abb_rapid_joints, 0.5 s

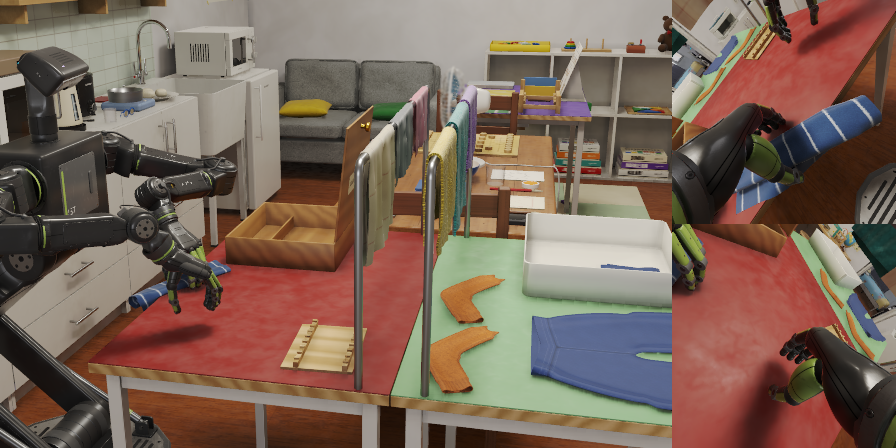R joints 97 66 -102 113 -95 48 -171, 471 -226 834, 0 0 -100, 76 65 0, 50, tips 15 14 125, 21 79 126, 4 80 125, -12 80 122, -27 82 109. L joints 73 28 -88 135 37 -88 79, 345 -1 796, 2 -2 -100, -90 45 -2, 82, tips 15 1 125, 21 -96 126, 4 -96 125, -13 -95 122, -27 -92 108. Torso joints 288. Base. Camera 1137 -1747 1527, -22 93 -30, 97 22 -1
T_ROB_R: MoveAbsJ [97.2,66.2,-101.7,113.2,-94.5,47.5,-171.3], vmax, fine, tool0;
T_ROB_R: g_MoveTo 50.4;
T_ROB_R: Set_thumb [15.3,14.1,124.6];
T_ROB_R: Set_index [21.0,79.3,125.5];
T_ROB_R: Set_middle [4.0,79.6,125.3];
T_ROB_R: Set_ring [-12.4,80.1,121.5];
T_ROB_R: Set_little [-27.0,82.2,109.3];
T_ROB_L: MoveAbsJ [73.2,27.9,-88.3,135.3,37.5,-87.9,78.8], vmax, fine, tool0;
T_ROB_L: g_MoveTo 81.9;
T_ROB_L: Set_thumb [15.0,1.2,124.8];
T_ROB_L: Set_index [21.3,-95.7,125.8];
T_ROB_L: Set_middle [3.6,-95.6,125.3];
T_ROB_L: Set_ring [-12.7,-95.2,121.7];
T_ROB_L: Set_little [-27.3,-92.5,108.0];
Set_torso [287.6];
Set_base [0.0,0.0,0.0];

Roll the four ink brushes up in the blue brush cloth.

T_ROB_R: MoveAbsJ [97.1,66.2,-101.8,113.2,-94.6,47.4,-171.3], vmax, fine, tool0;
T_ROB_R: Set_thumb [15.3,13.7,124.6];
T_ROB_R: Set_index [21.0,79.4,125.5];
T_ROB_R: Set_middle [4.0,80.0,125.3];
T_ROB_R: Set_ring [-12.5,80.4,121.5];
T_ROB_R: Set_little [-27.1,82.9,109.4];
T_ROB_L: MoveAbsJ [74.1,27.7,-88.9,134.3,37.8,-86.9,78.9], vmax, fine, tool0;
T_ROB_L: g_MoveTo 73.5;
T_ROB_L: Set_thumb [15.1,-2.1,124.6];
T_ROB_L: Set_index [21.3,-91.3,125.8];
T_ROB_L: Set_middle [3.6,-88.9,125.3];
T_ROB_L: Set_ring [-12.6,-89.3,121.7];
T_ROB_L: Set_little [-27.5,-91.2,108.7];
Set_torso [288.8];
